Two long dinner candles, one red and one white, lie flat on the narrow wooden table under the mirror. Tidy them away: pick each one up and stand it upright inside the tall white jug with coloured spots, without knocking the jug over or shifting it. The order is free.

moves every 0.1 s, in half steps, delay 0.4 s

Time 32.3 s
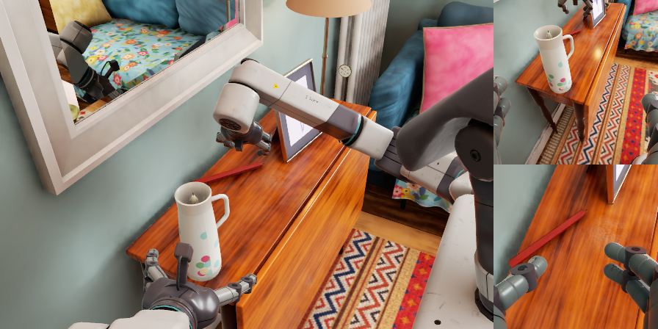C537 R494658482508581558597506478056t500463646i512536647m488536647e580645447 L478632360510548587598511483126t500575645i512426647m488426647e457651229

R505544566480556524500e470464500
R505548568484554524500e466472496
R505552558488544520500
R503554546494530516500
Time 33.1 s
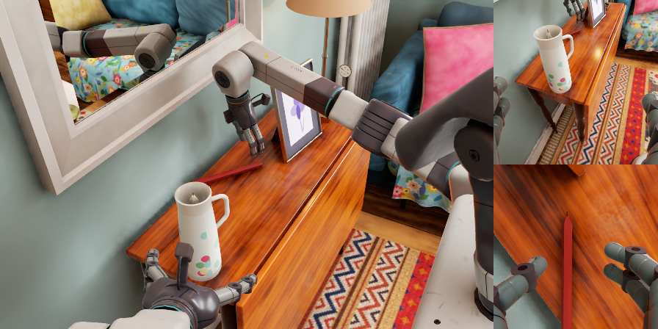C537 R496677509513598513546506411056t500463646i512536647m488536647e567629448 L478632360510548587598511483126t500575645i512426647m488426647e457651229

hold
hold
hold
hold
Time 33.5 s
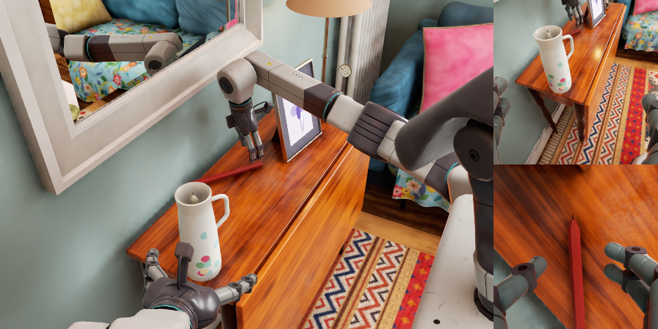C537 R496683513511599512542507409056t500463646i512536647m488536647e564630447 L478632360510548587598511483126t500575645i512426647m488426647e457651229

hold
R502498496
hold
hold
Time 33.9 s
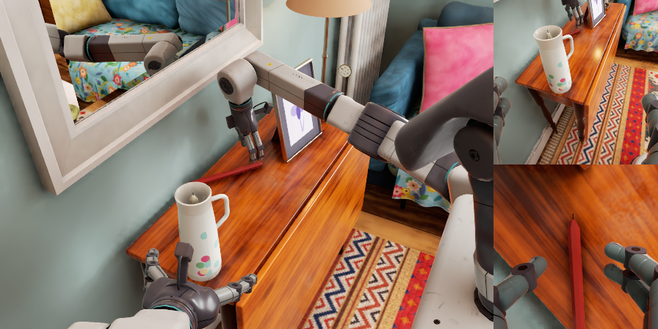C537 R496683513511599513542507410056t500463646i512536647m488536647e565630447 L478632360510548587598511483126t500575645i512426647m488426647e457651229

R502502498t500501500i500499500m500499500
R506510504t500506500i500494500m500494500
R508520508t500512500i500488500m500488500
R508536508t500512500i500488500m500488500
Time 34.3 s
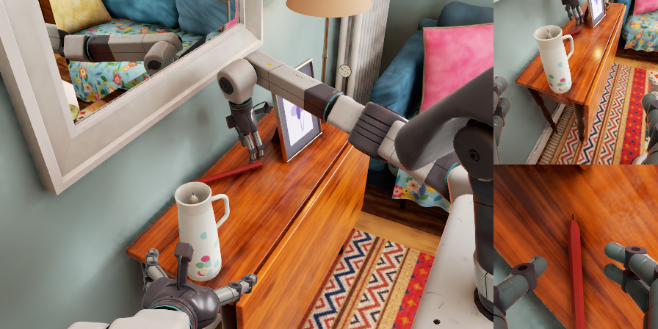C537 R496683512511599513542507410056t500463646i512536647m488536647e565630447 L478632360510548587598511483126t500575645i512426647m488426647e457651229

R506548504t500506499i500495499m500495499
R504546500t500502500i500499500m500498500
R504538498t500504499i500497499m500497499
R502524496502498500500t500511497i500491498m500491498
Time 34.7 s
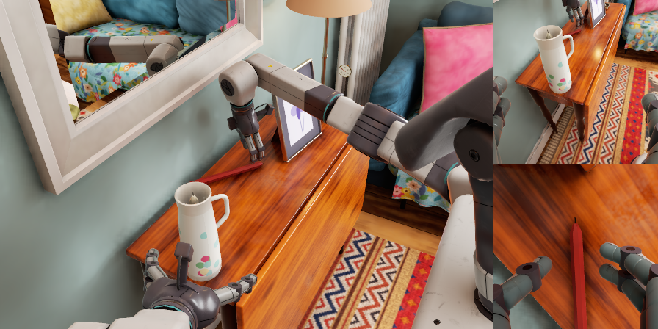C537 R497686514511599513542507410041t500470646i512529647m488529647e564631447 L478632360510548587598511483126t500575645i512426647m488426647e457651229

R502516496t500501500i500499500m500499500
R502508498500500500500t500506498i500495499m500495499
Rt500495502i500502501m500503501
Rm500502501
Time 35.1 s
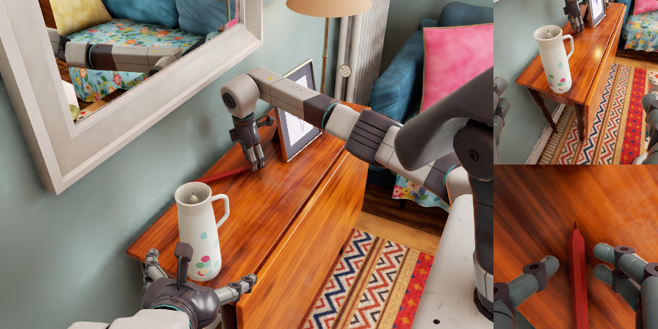C537 R497696515511599513542507410031t500476645i512524646m488524646e563633446 L478632360510548587598511483126t500575645i512426647m488426647e457651229

hold
Rt500502501i500499501m500498501
R504502496t500505500i500496500m500496500
Rm500495500
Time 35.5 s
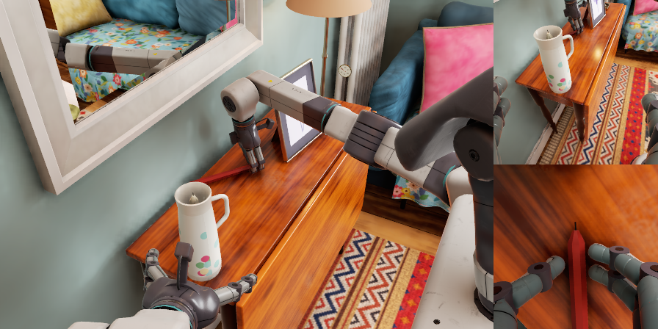C537 R497697515511599513543507410024t500479644i512520646m488520646e562634445 L478632360510548587598511483126t500575645i512426647m488426647e457651229

Rt500506500i500495500m500495500
R502502496t500505500i500496500m500495500
Rt500505500i500496500m500496500
Rt500501500i500495500m500495500
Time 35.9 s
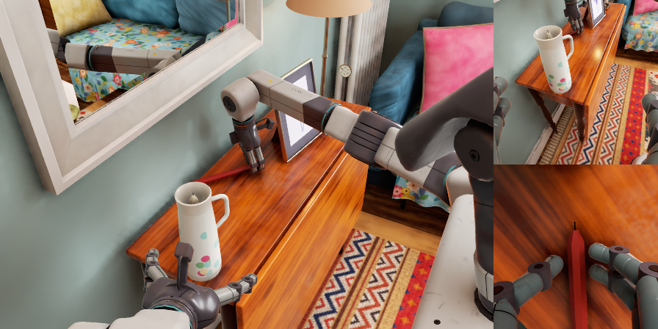C537 R497697515511599513543507410023t500480646i512520646m488520647e562634445 L478632360510548587598511483126t500575645i512426647m488426647e457651229

Ri500498500m500501500
Rt500510496i500494498m500494498
Rt500520491i500488495m500487495
Rt500526487i500483492m500482492
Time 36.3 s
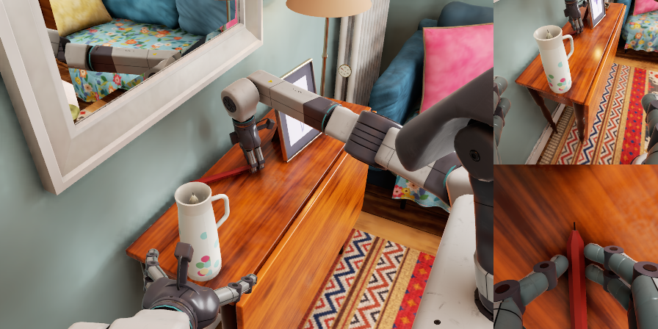C537 R497697515511599513543507410014t500484646i512516647m488516647e563634445 L478632360510548587598511483126t500575645i512426647m488426647e457651229

Rt500524487i500482492m500482492
Rt500523488m500481492
R502498496
R502482494
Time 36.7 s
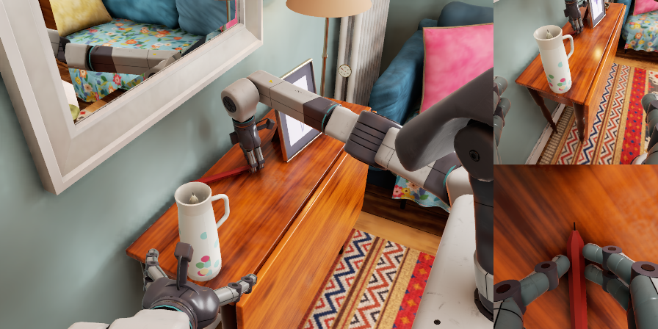C537 R497697515511599513543507410011t500486645i512514647m488515646e562634445 L478632360510548587598511483126t500575645i512426647m488426647e457651229

R500460492500498500500
R498432488504488494500
R496410482506474488500
R494392474510462484500t500510495i500490496m500491496
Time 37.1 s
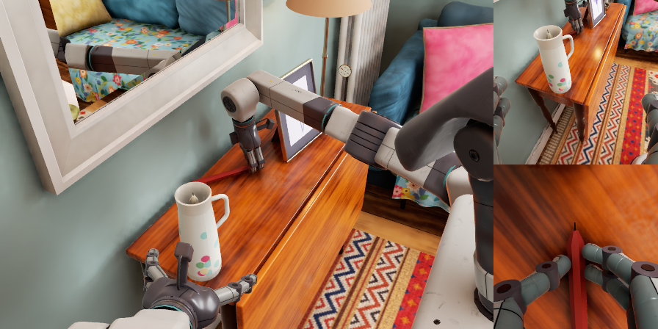C537 R497697515512599513543507410010t500487645i512514646m488515646e563634445 L478632360510548587598511483126t500575645i512426647m488426647e457651229

R496390470514454480500t500490506i500506504m500506504
R500432478510470486500t500493506i500503504m500503504
R500478492504490494500t500495505i500501503
Rt500500502i500498501m500498501
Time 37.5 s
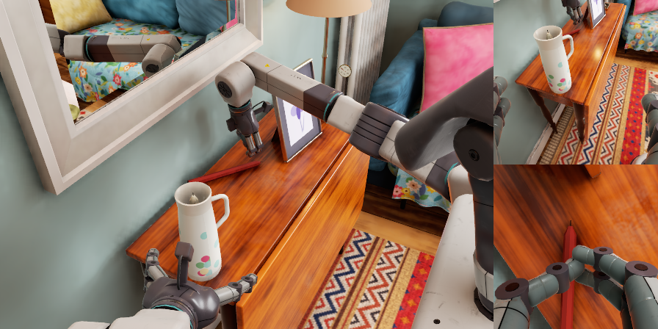C537 R497681512515597518555507417000t500500639i512505643m488504642e565630447 L478632360510548587598511483126t500575645i512426647m488426647e457651229

R500502498i500496500m500496500
Rt500508496i500493497m500493497
Rt500515492i500488494m500488494
R494506498t500510494i500493496m500494496
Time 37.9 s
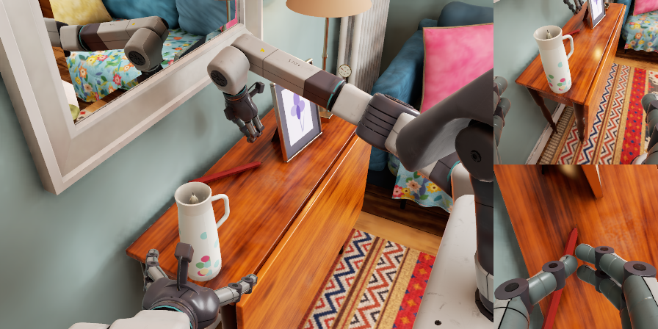C537 R496668509519594527570507429000t500493645i512507646m488508646e568626449 L478632360510548587598511483126t500575645i512426647m488426647e457651229

R484516498498504504500t500494500i500506500m500506500
R474528500492512512500t500483501i500517501m500515501
R468536500488522520500t500482502i500518502m500516502
R470542500484528526500t500483502i500515502m500515502
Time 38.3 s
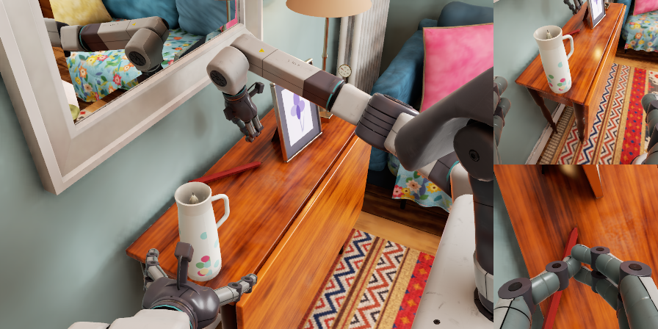C537 R496668509519594527570507429000t500497644i512503645m488504645e568626449 L478632360510548587598511483126t500575645i512426647m488426647e457651229

R476544502484528528500i500508501
R482552502486526526500i500504500
R486560498488520520500
R490556498494510510500
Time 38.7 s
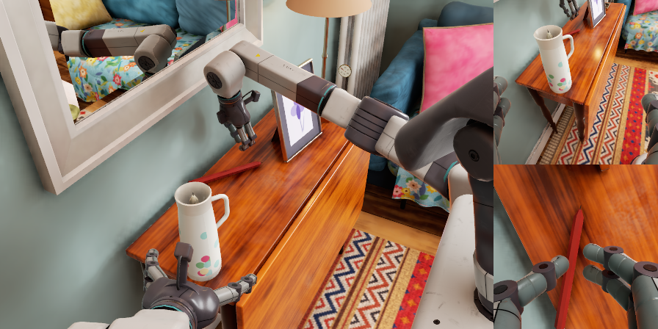C537 R489675510512598518560508420018t500482645i512518646m488517646e563627447 L478632360510548587598511483126t500575645i512426647m488426647e457651229

R494544498 L500502498
R498538496500500502500
R500534496
R502526496
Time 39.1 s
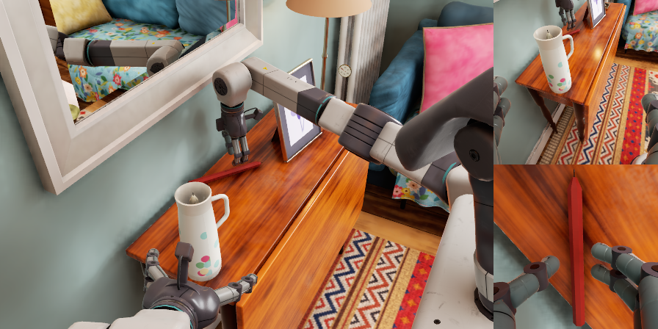C537 R485687510498600506544507410030t500475646i512523647m488523647e559630445 L478632360510548587598511483126t500575645i512426647m488426647e457651229

R502520496
R502512496
R502504496
hold
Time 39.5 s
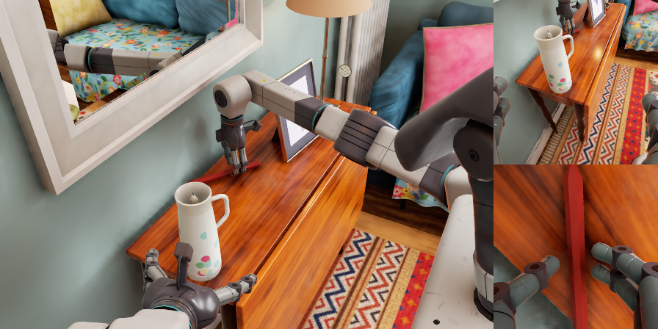C537 R484695510497600506543507410031t500475646i512524647m488523647e557632443 L478632360510548587598511483126t500575645i512426647m488426647e457651229

hold
hold
hold
R504500496
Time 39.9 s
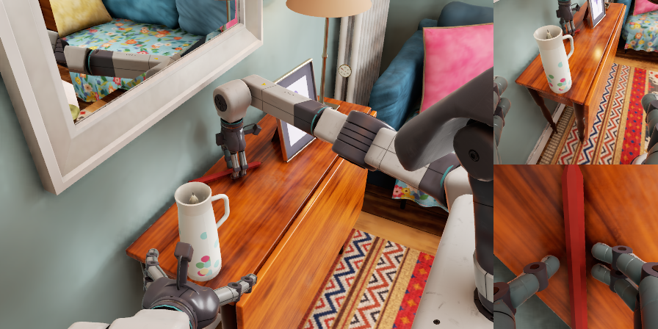C537 R484698510497600506543507410031t500475646i512523647m488523647e556632443 L478632360510548587598511483126t500575645i512426647m488426647e457651229

Rm500501500
hold
hold
R504500494t500504500i500496500m500496500
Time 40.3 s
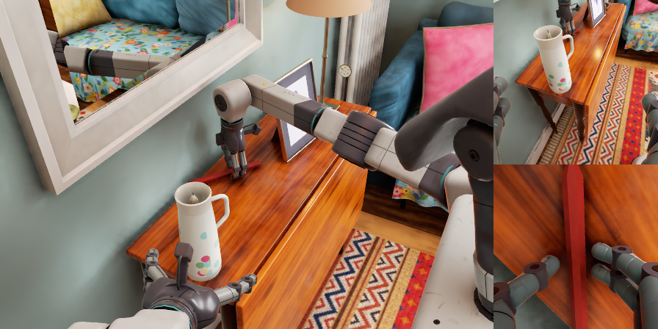C537 R484697510497600506543507410031t500475646i512523647m488523647e556632443 L478632360510548587598511483126t500575645i512426647m488426647e457651229

Rt500505500i500495500m500495500
R504502496t500505500i500495500m500495500
Rt500505500i500495500m500495500
Rt500505500i500495500m500495500
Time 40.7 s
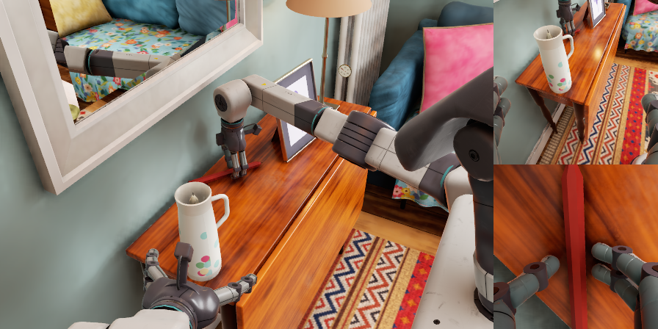C537 R484698510497600506543507410031t500475646i512523647m488523647e556633443 L478632360510548587598511483126t500575645i512426647m488426647e457651229

Rt500505500i500495500m500495500
Rt500505500i500495500m500495500
Rt500504498i500497499m500497499
Rt500513494i500490496m500490496
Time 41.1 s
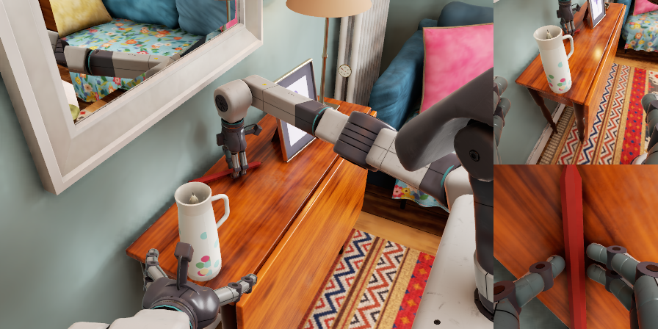C537 R484698510497600506543507410019t500481646i512518647m488518647e557633443 L478632360510548587598511483126t500575645i512426647m488426647e457651229

Rt500522489i500484493m500483493
Rt500523488i500482492m500481492
Rt500523489i500481492m500481492
R502498494
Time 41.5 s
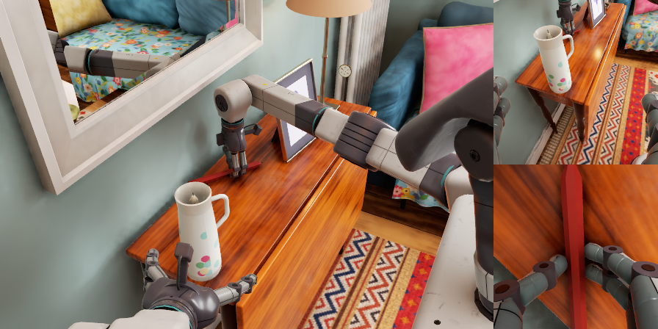C537 R484698510497600506543507410015t500484646i512515647m488516647e557633443 L478632360510548587598511483126t500575645i512426647m488426647e457651229

R504496480502494500500
R506492464500486500500
R509492442500482500500
R509494424500480500500
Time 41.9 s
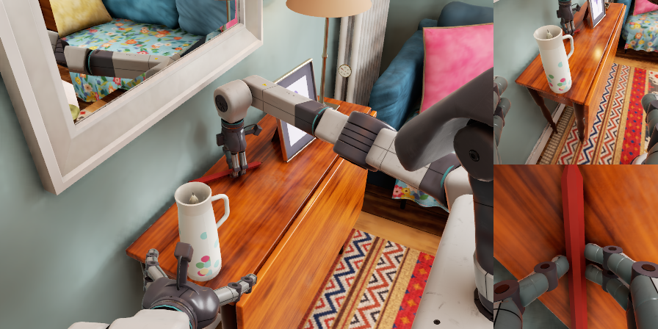C537 R484698510497600506543507410012t500486645i512515646m488515647e557633443 L478632360510548587598511483126t500575645i512426647m488426647e457651229

R511498420500480500500
R509500430498482500500
R505504450498484500500
R502506468498488500500
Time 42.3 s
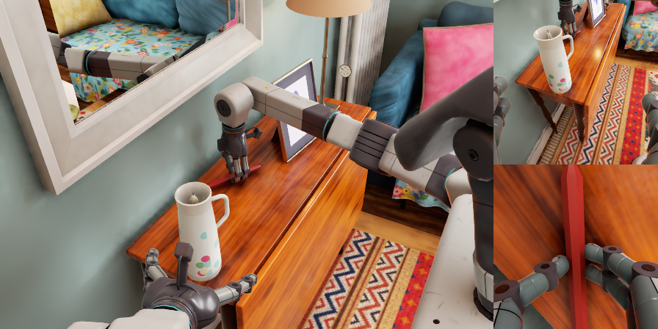C537 R485697501496600507553508415012t500486645i512515646m488515647e565638445 L478632360510548587598511483126t500575645i512426647m488426647e457651229

R502504484498494500500
hold
hold
hold
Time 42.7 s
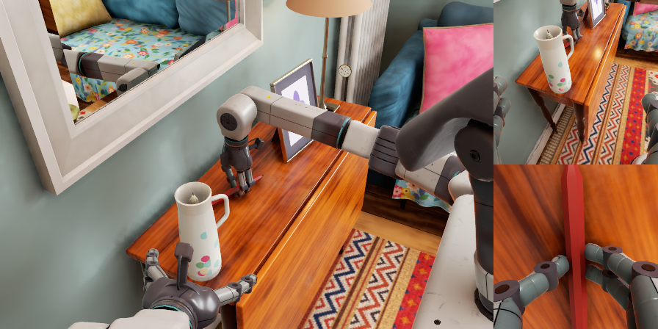C537 R487697488496600506563508423012t500486645i512515646m488515647e576643447 L478632360510548587598511483126t500575645i512426647m488426647e457651229

hold
hold
R498498500
hold
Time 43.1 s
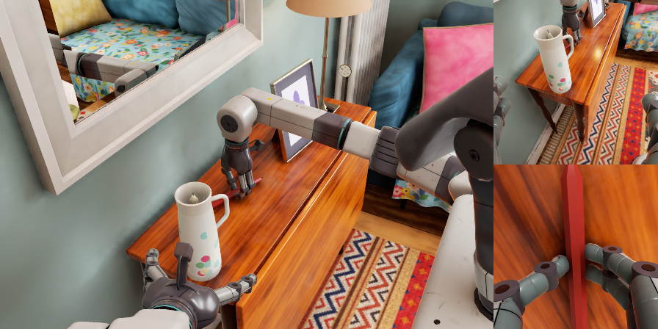C537 R487697487496600505565507424012t500486645i512515646m488515647e577644447 L478632360510548587598511483126t500575645i512426647m488426647e457651229

R500500500
hold
R500500498
hold
